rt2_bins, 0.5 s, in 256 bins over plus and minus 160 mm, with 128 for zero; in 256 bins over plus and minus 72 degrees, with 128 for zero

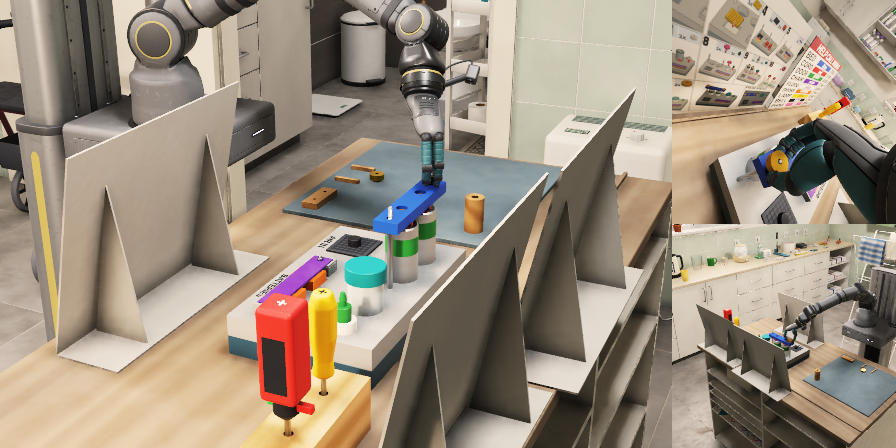R 623 -150 177, 0 0 -100, 40 -92 0, 20, tips 11 24 104, 20 57 105, 5 56 105. Base. Camera 1119 -1451 689, -41 82 -39, 90 44 -1

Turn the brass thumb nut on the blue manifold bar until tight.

0 128 128 128 128 128 128 174 123 110 133 129 137 130 128 136 131 128 128 128
